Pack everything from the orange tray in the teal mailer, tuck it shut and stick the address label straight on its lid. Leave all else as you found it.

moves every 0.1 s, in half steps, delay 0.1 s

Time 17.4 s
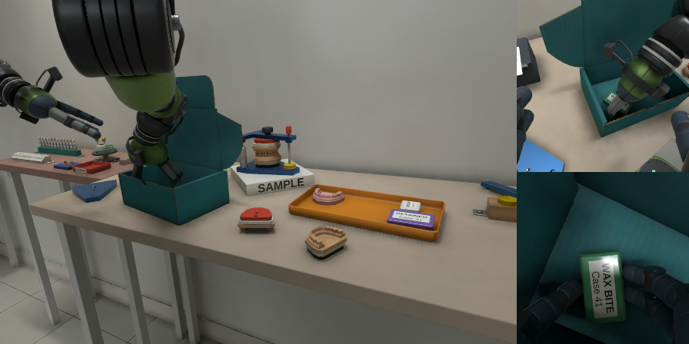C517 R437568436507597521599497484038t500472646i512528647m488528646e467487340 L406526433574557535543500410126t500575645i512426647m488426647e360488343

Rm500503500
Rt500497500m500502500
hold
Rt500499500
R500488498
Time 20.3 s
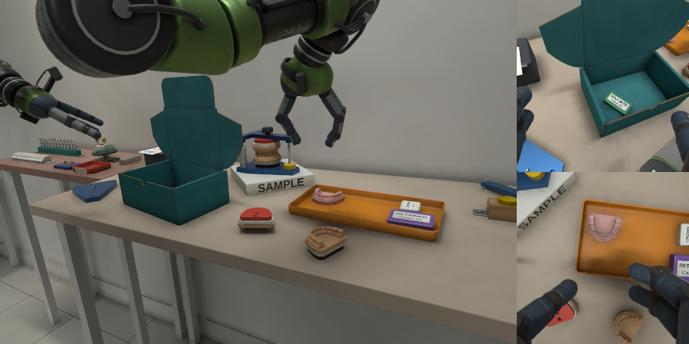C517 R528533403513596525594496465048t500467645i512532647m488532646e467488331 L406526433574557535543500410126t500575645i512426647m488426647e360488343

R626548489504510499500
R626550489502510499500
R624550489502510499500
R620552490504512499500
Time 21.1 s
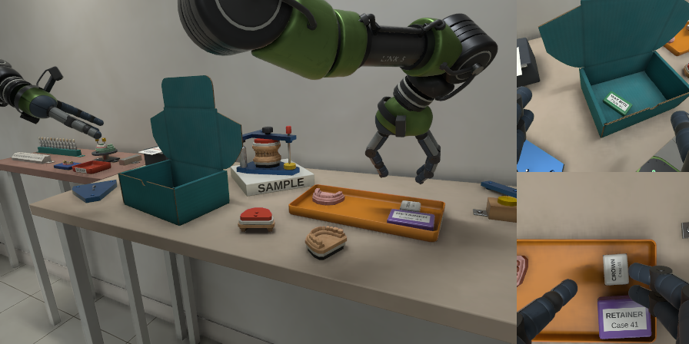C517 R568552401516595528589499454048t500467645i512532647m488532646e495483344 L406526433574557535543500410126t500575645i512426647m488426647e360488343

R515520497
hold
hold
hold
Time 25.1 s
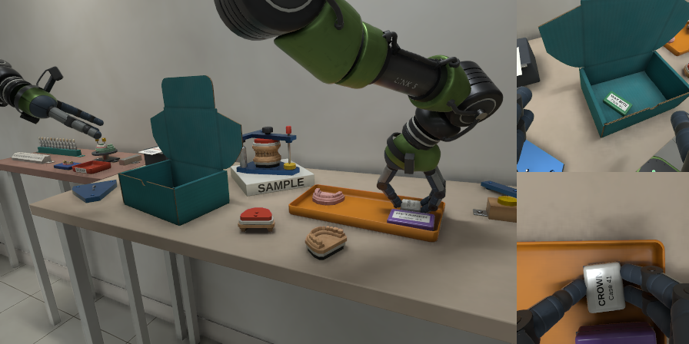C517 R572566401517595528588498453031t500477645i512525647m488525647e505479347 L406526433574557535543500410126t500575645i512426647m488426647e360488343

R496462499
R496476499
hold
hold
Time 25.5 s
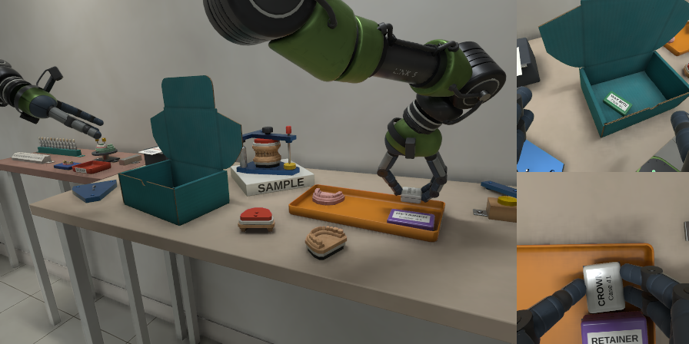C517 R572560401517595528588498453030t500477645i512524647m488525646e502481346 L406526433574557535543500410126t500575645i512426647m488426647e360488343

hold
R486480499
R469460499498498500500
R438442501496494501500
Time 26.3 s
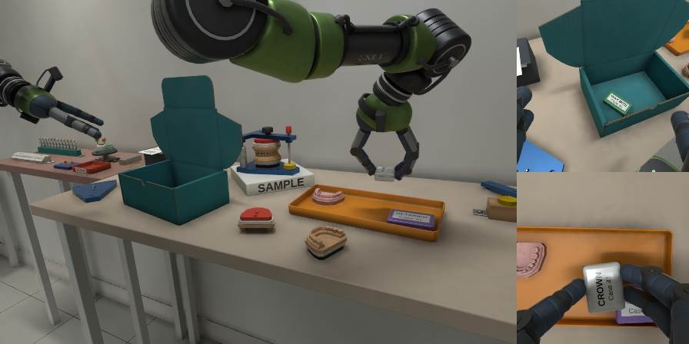C517 R556547401516596525590496457030t500477645i512524647m488525646e489485342 L406526433574557535543500410126t500575645i512426647m488426647e360488343

R374444502494490501500
R374446502496488501500
R374446502496488501500
R373448504498488501500
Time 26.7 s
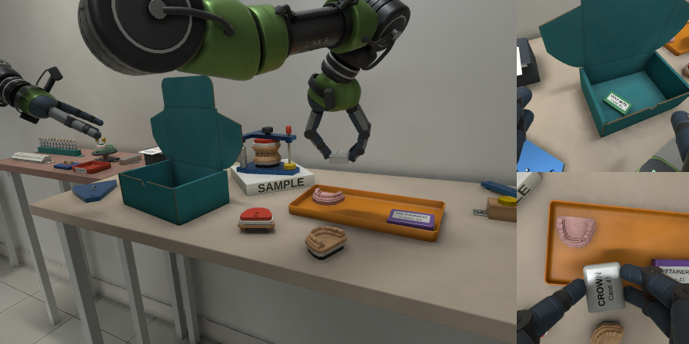C517 R534538402514597522593494463030t500477645i512524647m488525646e473488335 L406526433574557535543500410126t500575645i512426647m488426647e360488343

R371450504498488501500
R371454508500488502500
R372456510500488502500
R371460514501488502500
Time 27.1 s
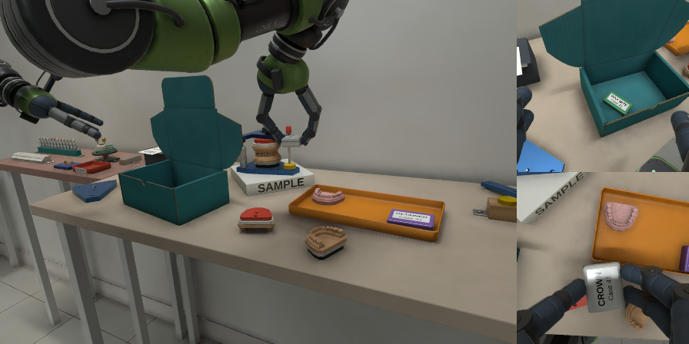C517 R512529403513597521595494470030t500477645i512524647m488525646e463487327 L406526433574557535543500410126t500575645i512426647m488426647e360488343

R372466518501488502500
R371474524501490502500
R370484528501490502500
R370494534503490503500
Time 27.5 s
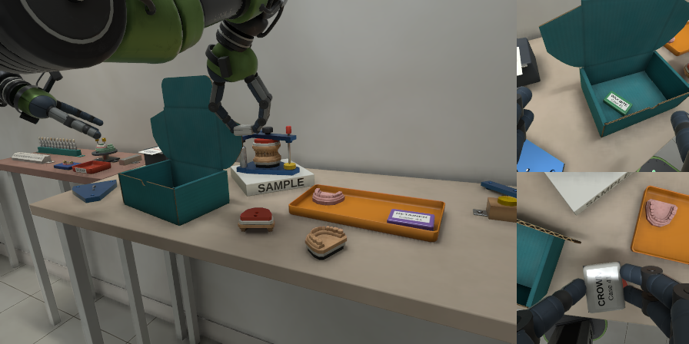C517 R490524407511597522597494476030t500477645i512524647m488525646e460486318 L406526433574557535543500410126t500575645i512426647m488426647e360488343

R373506541505490503500
R379520551505492503500
R383534556506494501500
R390548562506494501500
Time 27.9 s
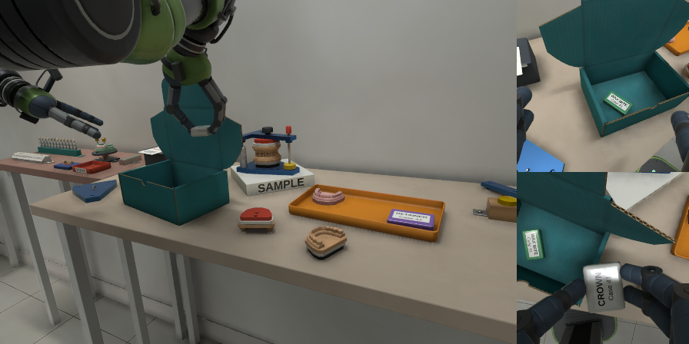C517 R468525415509597524598495481030t500477645i512524647m488525646e465486314 L406526433574557535543500410126t500575645i512426647m488426647e360488343

R398560566508496502500
R407572568507496504500
R416582566507498504500
R425592564508498502500
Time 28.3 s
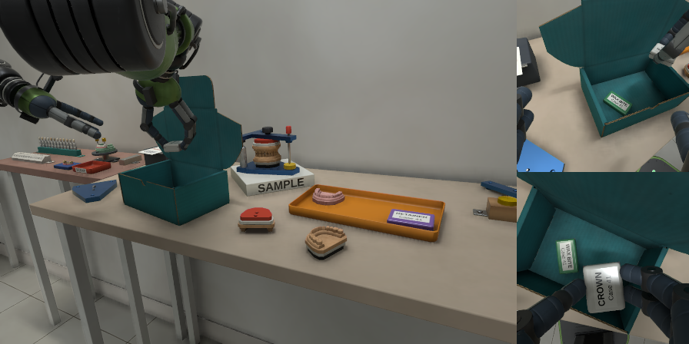C517 R451536426508596528599496484030t500477645i512524647m488525646e469487320 L406526433574557535543500410126t500575645i512426647m488426647e360488343

R434600558508500502500
R449604547
R462602536506500501500
R480586522
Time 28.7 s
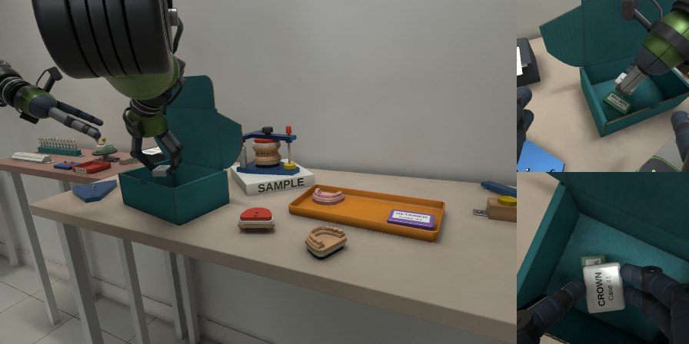C517 R440553436507595530599497484030t500477645i512524647m488525646e469488330 L406526433574557535543500410126t500575645i512426647m488426647e360488343

R491564510
R500536502
hold
hold
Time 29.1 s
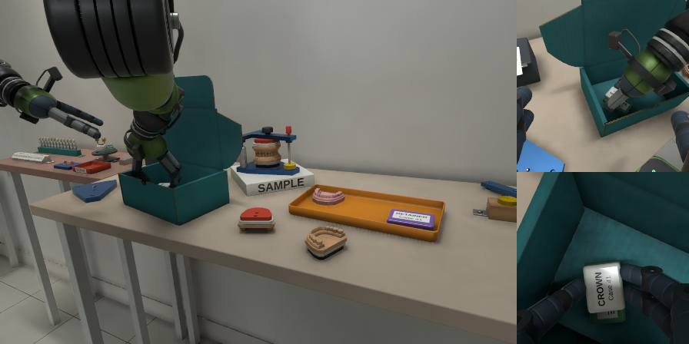C517 R438563438507595532599498484030t500477645i512524647m488525646e468488335 L406526433574557535543500410126t500575645i512426647m488426647e360488343

hold
hold
Ri500491498m500491497
hold
R502500499
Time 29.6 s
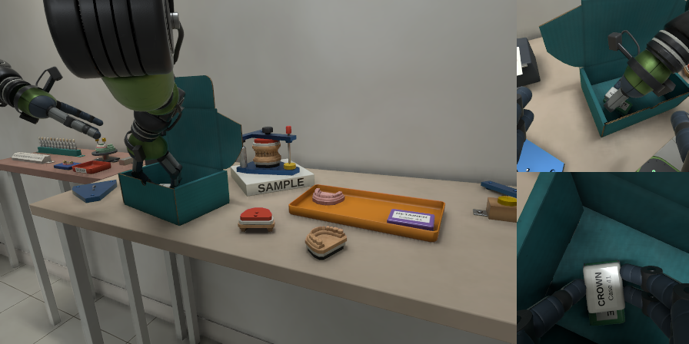C517 R438564438507594532599498484030t500477645i512524647m488525646e468488335 L406526433574557535543500410126t500575645i512426647m488426647e360488343

hold
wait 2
Rt500507498i500493498m500493498
Rt500502500i500498500m500498500
Rt500499500i500501500m500501500
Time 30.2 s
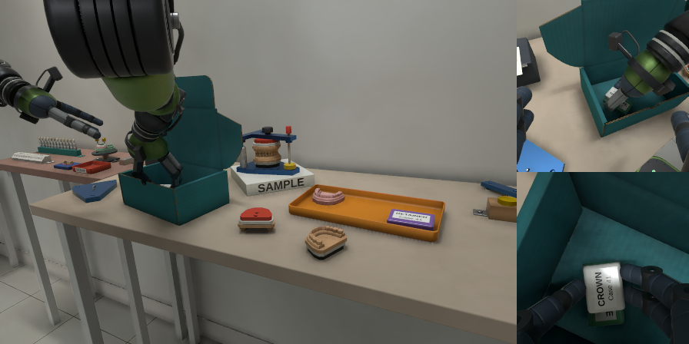C517 R438564438507594532599498484031t500477645i512524647m488525646e468488335 L406526433574557535543500410126t500575645i512426647m488426647e360488343

Rt500498500i500502500m500502500
Rt500497500i500503500m500503500
Rt500496500i500504500m500504500
Rt500494500i500505500m500505500
Rm500503500
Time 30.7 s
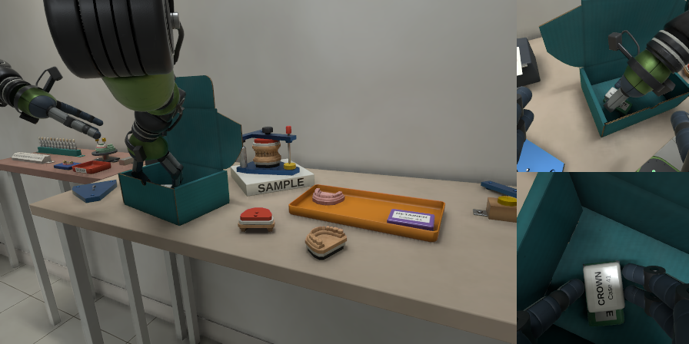C517 R438564438507594532599498484038t500473645i512528647m488528646e468488335 L406526433574557535543500410126t500575645i512426647m488426647e360488343

hold
hold
R500496498
R501476496
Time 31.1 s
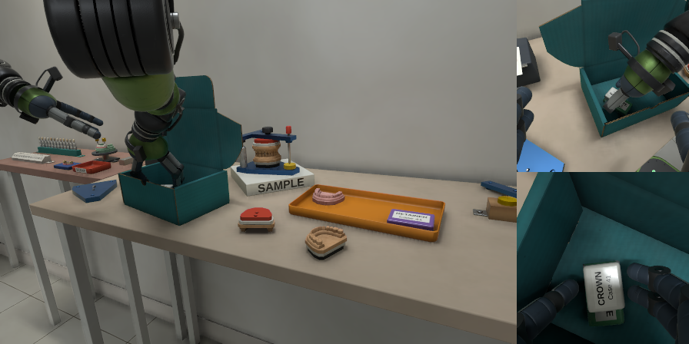C517 R438564438507594532599498484046t500468645i512531647m488531646e468488335 L406526433574557535543500410126t500575645i512426647m488426647e360488343

R503450495
R512418484498500500500
R526396471
R544388455496500501500
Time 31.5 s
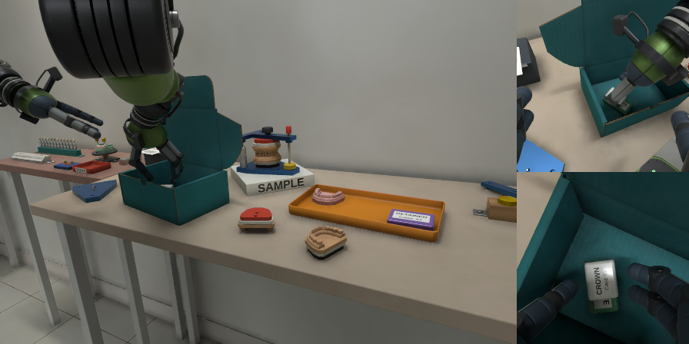C517 R439554437507595532599498484046t500468645i512531647m488531646e468488333 L406526433574557535543500410126t500575645i512426647m488426647e360488343

R559392444494500501500
R573400435492502500500
R585410430492502500500
R596424429492502498500
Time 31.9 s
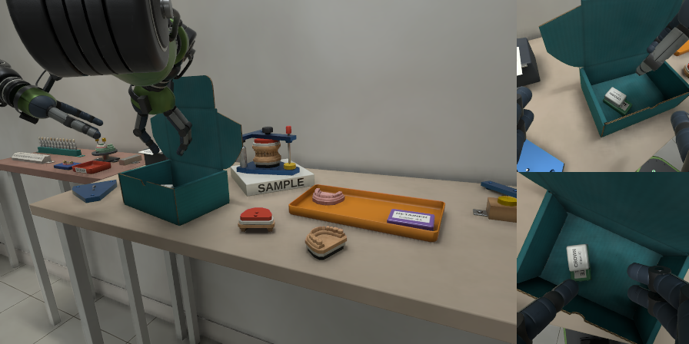C517 R449536427506596529599498484046t500468645i512531647m488531646e469487324 L406526433574557535543500410126t500575645i512426647m488426647e360488343

R601436430494502499500
R611450434494504499500
R618464436496506499500
R625480442497508497500
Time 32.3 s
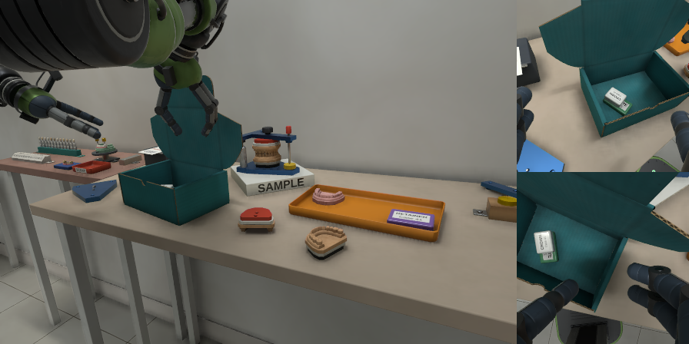C517 R467525416507596525598498482046t500468645i512531647m488531646e466486315 L406526433574557535543500410126t500575645i512426647m488426647e360488343

R629494445499510498500
R631508452500510498500
R633518454500510498500
R634528458503512497500
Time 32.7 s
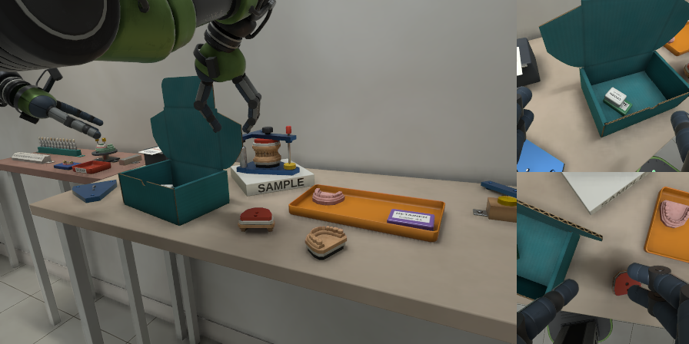C517 R489524407508597525597497477046t500468645i512531647m488531646e459486315 L406526433574557535543500410126t500575645i512426647m488426647e360488343

R633534460503512497500
R633540462503512497500
R632542464505514497500
R632546466505514495500
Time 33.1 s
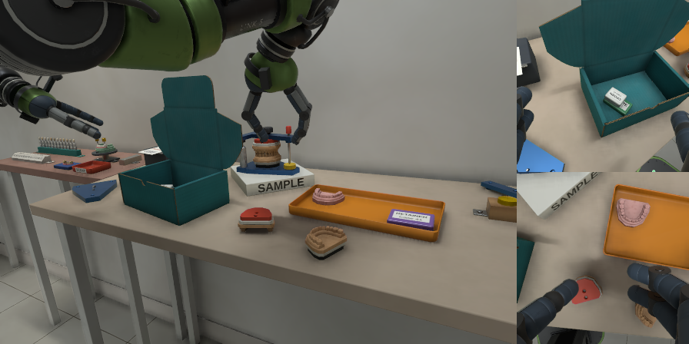C517 R512530400511596526596497471046t500468645i512531647m488531646e458487322 L406526433574557535543500410126t500575645i512426647m488426647e360488343

R630548466507514496500
R630550466507514496500
R628550465509514496500
R628550465509512496500
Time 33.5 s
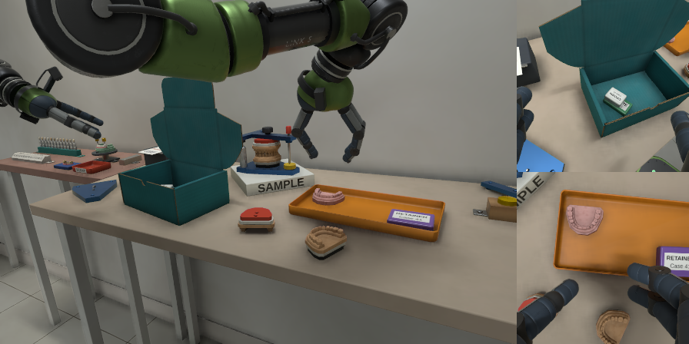C517 R534538395515594529593497463046t500468645i512531647m488531646e465488330 L406526433574557535543500410126t500575645i512426647m488426647e360488343

R626552465511512497500
R619554467511512497500
R608556471511510497500
R582552477507508496500
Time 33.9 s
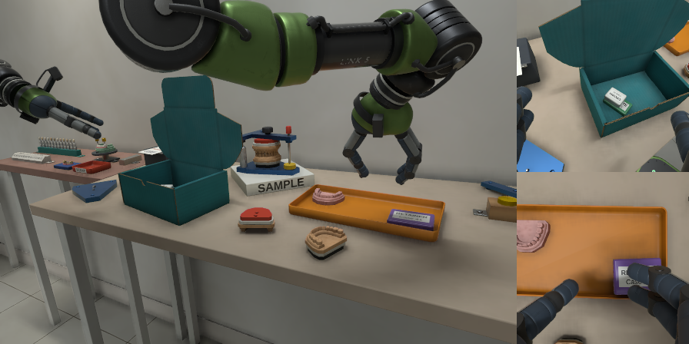C517 R556548390518592535590499456046t500468645i512531647m488531646e478487336 L406526433574557535543500410126t500575645i512426647m488426647e360488343

R556546483505506497500
R527530490
hold
R500502498500500498500
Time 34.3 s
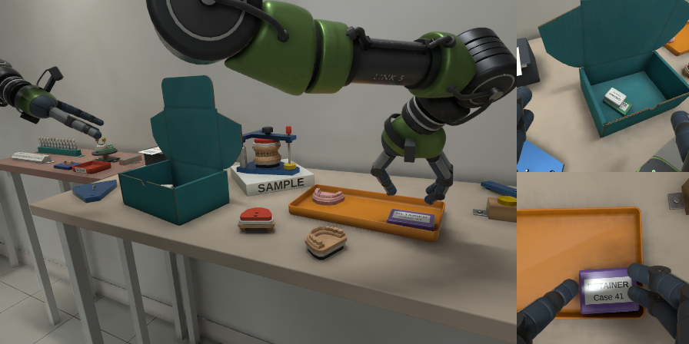C517 R566555387520591537588499453046t500468645i512531647m488531646e488486337 L406526433574557535543500410126t500575645i512426647m488426647e360488343

hold
hold
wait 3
R496498499
hold
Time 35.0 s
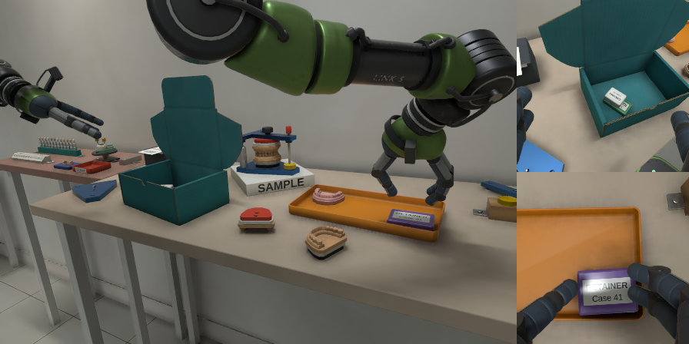C517 R566556387521591537589499453046t500468645i512531647m488531646e488485337 L406526433574557535543500410126t500575645i512426647m488426647e360488343

hold
hold
R499502498t500496500i500504500m500504500
R498506500t500487500i500512500m500513500
R500510500500502500500t500482500i500517500m500518500
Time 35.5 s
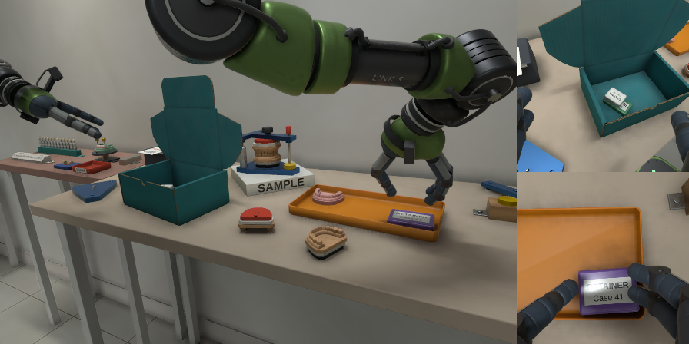C517 R565556387521591537589499454047t500467645i512532647m488532646e488486337 L406526433574557535543500410126t500575645i512426647m488426647e360488343

R500514500
R500516500500504500500
R498516500
R496514499
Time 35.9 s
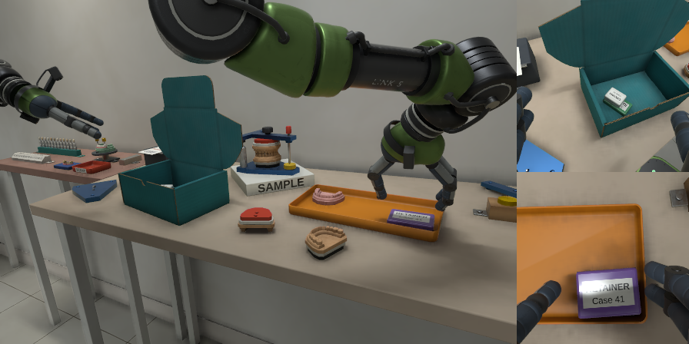C517 R566558387521591537588499452080t500450645i512548647m488548646e489485337 L406526433574557535543500410126t500575645i512426647m488426647e360488343

R498512500
R499516498
R498520500
R494516501
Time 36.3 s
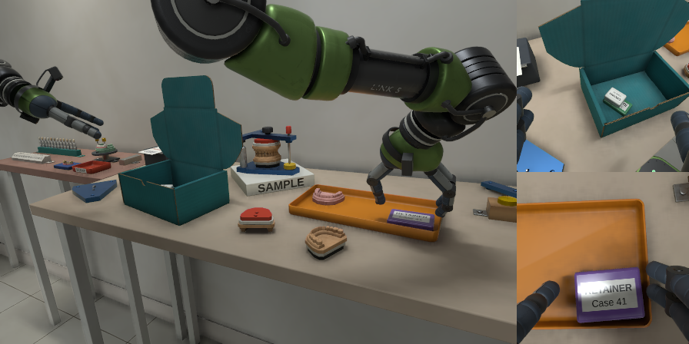C517 R566561388521591536588499452082t500450645i512549647m488549646e489485338 L406526433574557535543500410126t500575645i512426647m488426647e360488343

R486508505
R482502508
R479500509
R480500507
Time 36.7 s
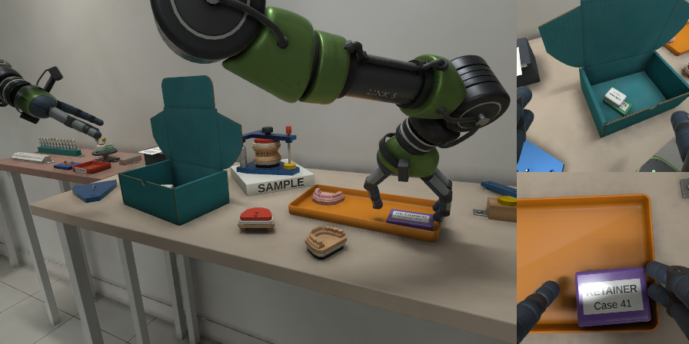C517 R564563388521591536588499452083t500450645i512549647m488551646e489485338 L406526433574557535543500410126t500575645i512426647m488426647e360488343

R482498506
R489506503
R498514500
R503520497
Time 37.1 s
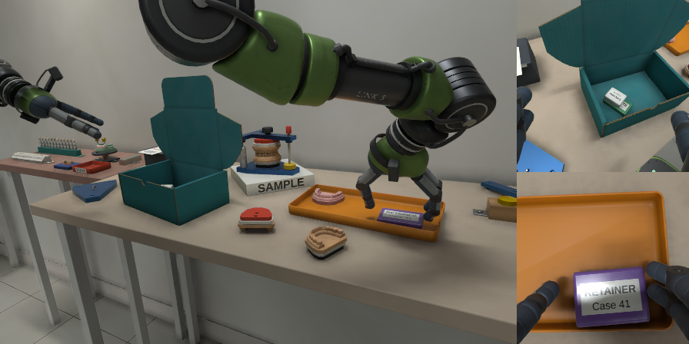C517 R561563390521591536588499452082t500450645i512549647m488550646e486486337 L406526433574557535543500410126t500575645i512426647m488426647e360488343

R505518495
R503512497
hold
hold
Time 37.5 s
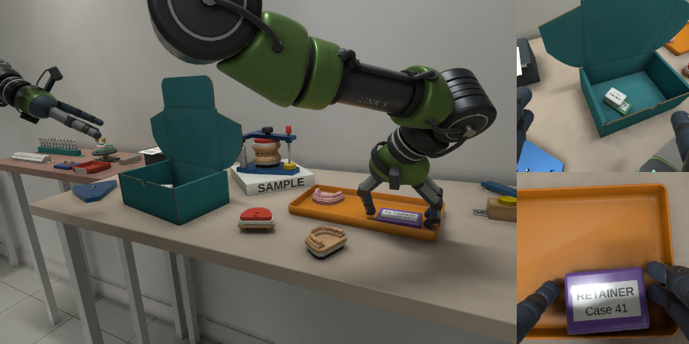C517 R562567389521591536588499452082t500450645i512549647m488550646e488485338 L406526433574557535543500410126t500575645i512426647m488426647e360488343

hold
Rt500504500i500497499m500495500
Rt500505500i500496500m500494500
Rt500505500i500495500m500494500
Rt500505500i500495500m500495500
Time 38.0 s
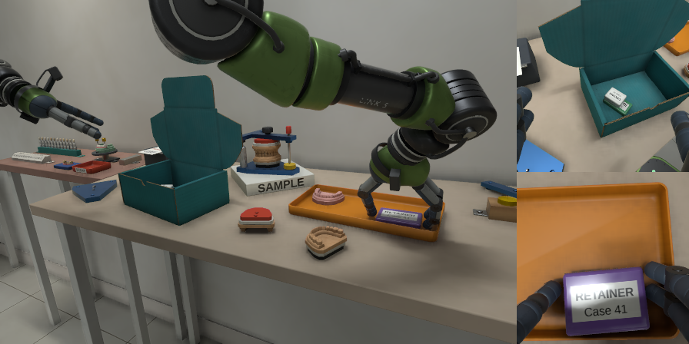C517 R562567389521591536588499452077t500452645i512546646m488546646e488485338 L406526433574557535543500410126t500575645i512426647m488426647e360488343

Rt500505500i500495500m500495500
Rt500501500i500499500m500499500
Rt500504500i500497500m500497500
Rt500509500i500494500m500494500
R499496498t500513499i500491500m500491500
R499484498t500512499
R499468498i500490499m500490499
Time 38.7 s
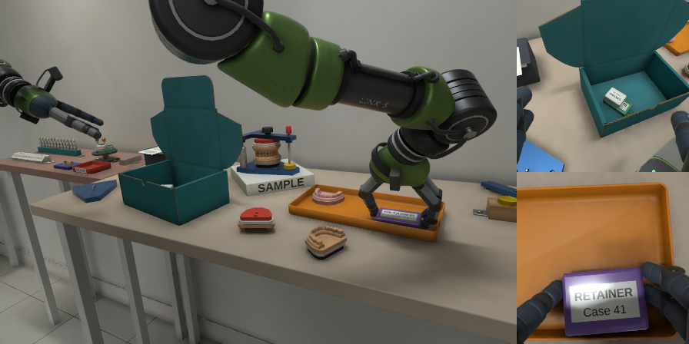C517 R562567389521591536588499452069t500457645i512543647m488543647e488485338 L406526433574557535543500410126t500575645i512426647m488426647e360488343

R499456498m500489499
R498456500
R498468500
hold
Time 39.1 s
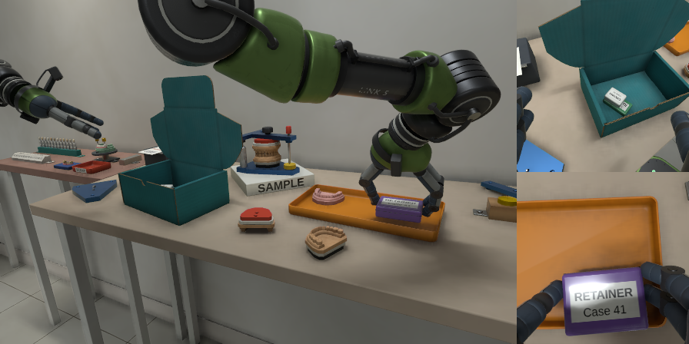C517 R562560389521591536588499452069t500457645i512543647m488543646e486486337 L406526433574557535543500410126t500575645i512426647m488426647e360488343

hold
hold
hold
R483482502496502499500
R463466508490502500500
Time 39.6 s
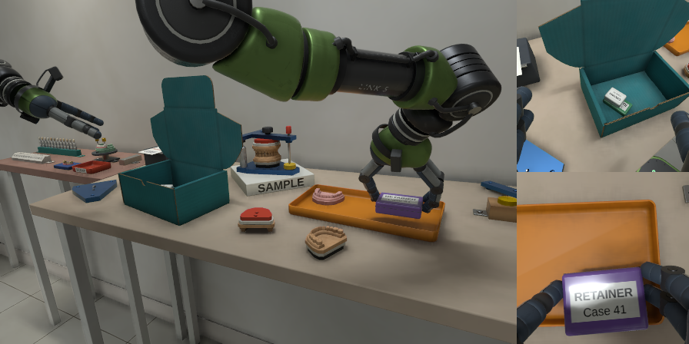C517 R562559389521591536588499452069t500457645i512543647m488543646e486486337 L406526433574557535543500410126t500575645i512426647m488426647e360488343

R428454516481504502500
R402450523474506504500
R382452529470506503500
R375454531470506503500
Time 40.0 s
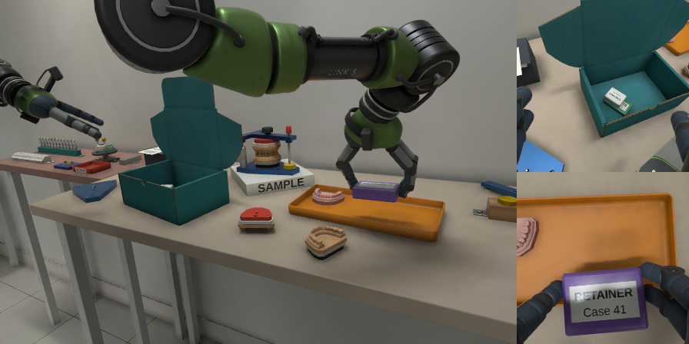C517 R550552392521595525586494450069t500457645i512543647m488543646e477487335 L406526433574557535543500410126t500575645i512426647m488426647e360488343

R373458531475506502500
R374460529479508503500
R372464529483508502500
R372466529487508501500
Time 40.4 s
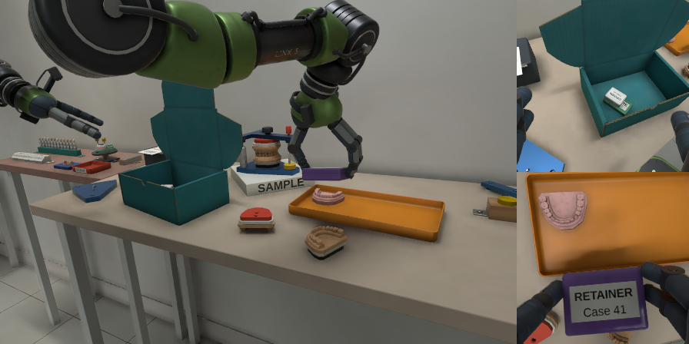C517 R528545398521597509584487448069t500457645i512543647m488543646e466488330 L406526433574557535543500410126t500575645i512426647m488426647e360488343

R368468526491510502500
R369470524496510501500
R368474519498512501500
R368478517500512500500
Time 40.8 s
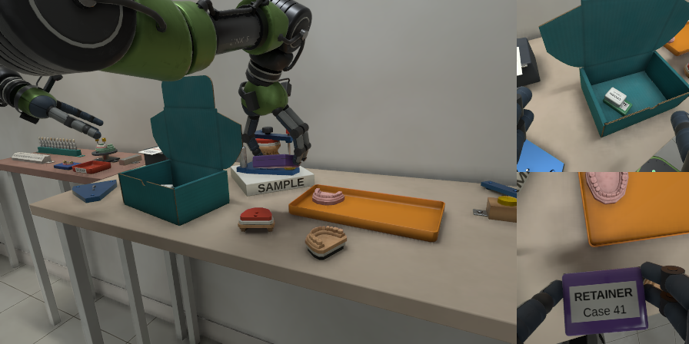C517 R506540402521598502581483444069t500457645i512543647m488543646e460487321 L406526433574557535543500410126t500575645i512426647m488426647e360488343

R366482517502512499500
R366486517504512499500
R366490519506514499500
R367496523509516498500
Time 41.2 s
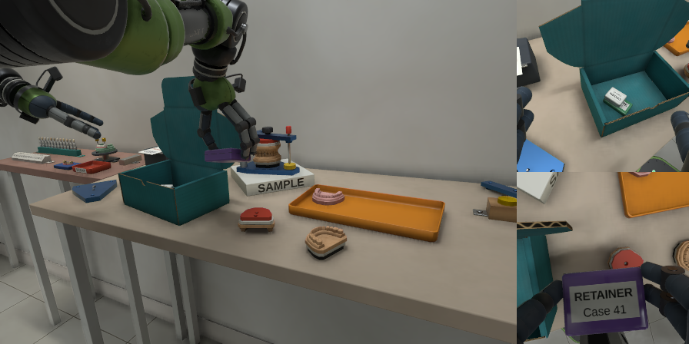C517 R483537406523597501576482438069t500457645i512543647m488543646e463485311 L406526433574557535543500410126t500575645i512426647m488426647e360488343

R368506534513516497500
R376518544518518494500
R400538564524520494500
R427558579531520491500
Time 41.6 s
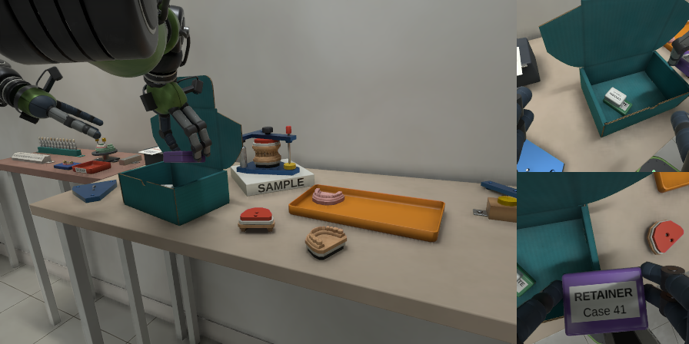C517 R461538412527596505569485429069t500457645i512543647m488543646e471485311 L406526433574557535543500410126t500575645i512426647m488426647e360488343

R463580586533518492500
R491594580531514491500
R507604563524510494500
R514602543517506496500
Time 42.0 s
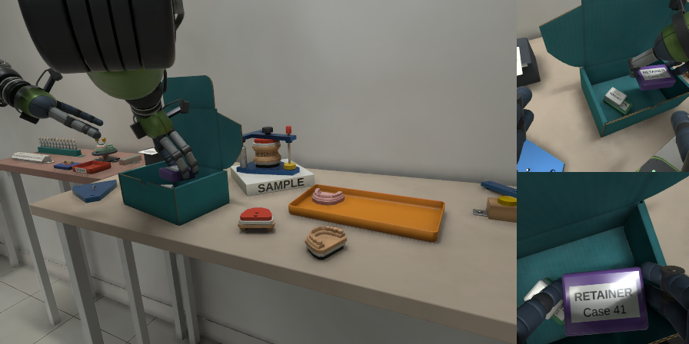C517 R454552426533592519560494420069t500457645i512543647m488543646e473487319 L406526433574557535543500410126t500575645i512426647m488426647e360488343

R513586524511504498500
R510564511506502499500
R506538501
hold
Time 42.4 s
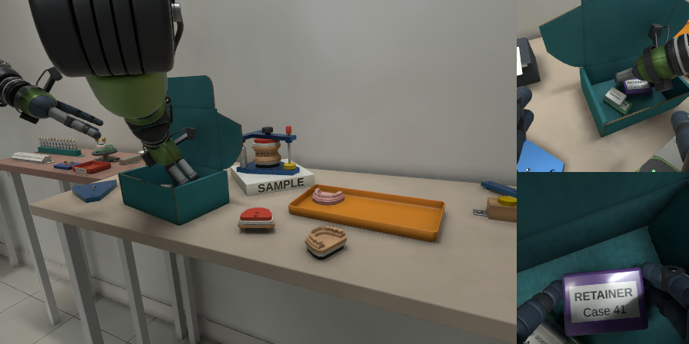C517 R456566431535591523558499419069t500457645i512543647m488543646e471487325 L406526433574557535543500410126t500575645i512426647m488426647e360488343

R500504498
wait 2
Rt500509500i500493500m500492500
Rt500503500i500498500m500497500
Rt500499500i500501500m500501500
Rt500498500i500502500m500502500
Rt500497500i500503500m500503500
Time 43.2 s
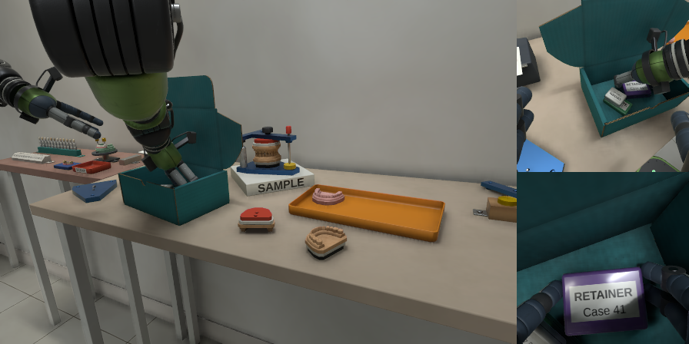C517 R456567431535591524558499419072t500455646i512544647m488544647e471487325 L406526433574557535543500410126t500575645i512426647m488426647e360488343

Rt500496500i500504500m500504500
Rt500495500i500505500m500505500
hold
hold
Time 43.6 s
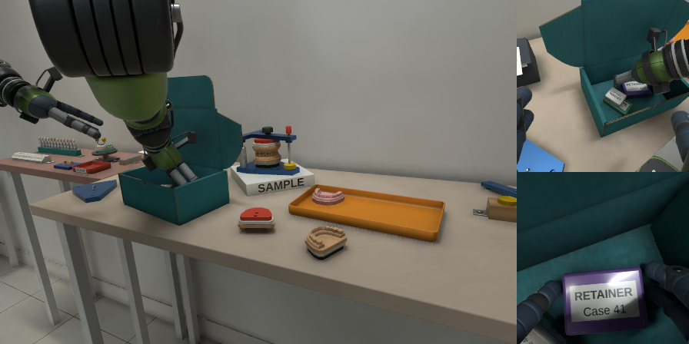C517 R456567431535591524558499419081t500450646i512548647m488548647e471487325 L406526433574557535543500410126t500575645i512426647m488426647e360488343

hold
R500496498
R500476498
R499452496
R492422482497496503500
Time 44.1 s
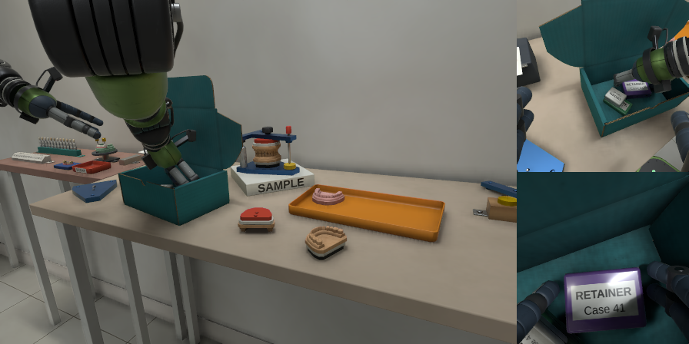C517 R456565431535591524558499419083t500449646i512550647m488550647e471487325 L406526433574557535543500410126t500575645i512426647m488426647e360488343

R486400464492492506500
R487392441485486511500
R496398423480480516500
R525416415474476521500
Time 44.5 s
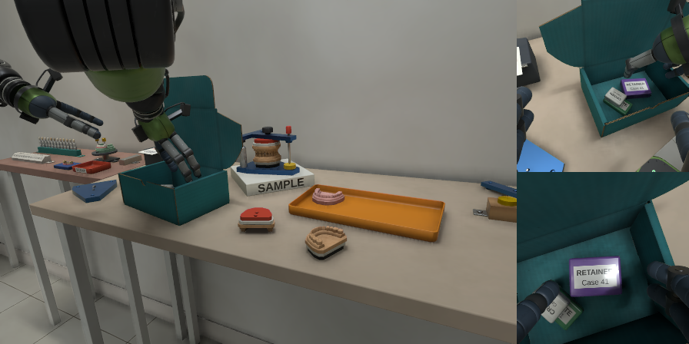C517 R454549425529593521563497422083t500449646i512550647m488550647e473487318 L406526433574557535543500410126t500575645i512426647m488426647e360488343

R553436416472472522500
R585456428474472522500
R609472442478472521500
R624486454481474520500
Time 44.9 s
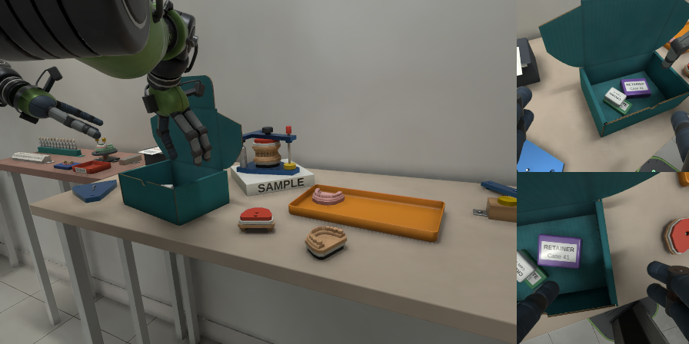C517 R464538411515598509575495434083t500449646i512550647m488550647e470485308 L406526433574557535543500410126t500575645i512426647m488426647e360488343

R632496464484478517500
R636506473484480515500
R639512478487484511500
R642518485489486510500
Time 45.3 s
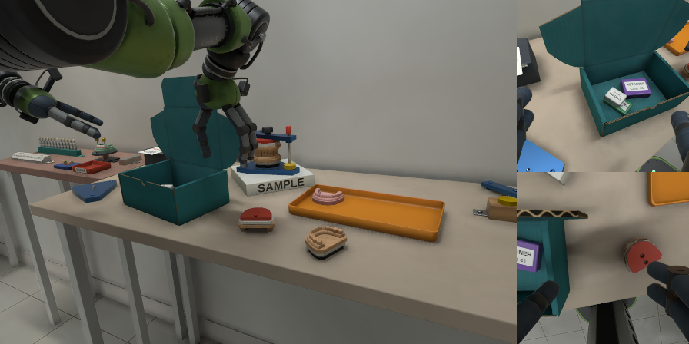C517 R485538405504600501583498445083t500449646i512550647m488550647e461486315 L406526433574557535543500410126t500575645i512426647m488426647e360488343

R642522493492490506500
R638528509
R632534526500500498500
R621538546505502495500
